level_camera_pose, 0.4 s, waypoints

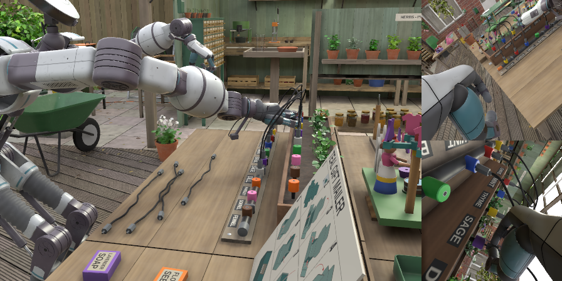R 299 348 1378, 89 20 -40, 41 1 91, 0, tips 24 46 133, 27 72 137, 9 55 78. L -41 262 1939, -1 100 0, -92 0 39, 10, tips 24 -37 133, 26 -80 135, 8 -54 93. Base. Camera 499, 0 28 96, 100 1 0
R575587594589520460541501591000t500500500i500500500m500500500 L490566735499600500408500539010t500500500i500500500m500500500 B500500500

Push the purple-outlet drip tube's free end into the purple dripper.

R575585594589520460541501591000t500499500i500501500m500499501 L490566735499600500408499539009
